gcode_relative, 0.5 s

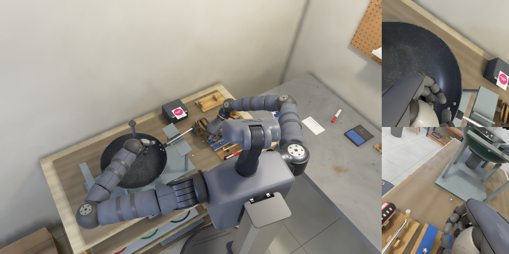R 499 -104 64, -15 -2 -99, -21 98 1, 0, tips 18 35 106, 19 54 108, 6 44 68, -10 41 60, -21 40 55. L 455 248 257, 23 -81 -54, -53 -57 63, 4, tips 18 -33 106, 18 -61 107, 7 -43 74, -10 -40 66, -21 -39 60. Base. Camera -417 386 1478, 58 -22 -78, -33 -94 2

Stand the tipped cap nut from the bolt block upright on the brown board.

T1 G91 G1 X-36.3 Y47.0 Z8.9 A8.4 B-20.2 C1.2 S0.5
T2 G91 G1 X0.0 Y0.0 Z0.0 A0.0 B0.0 C0.0 S3.8
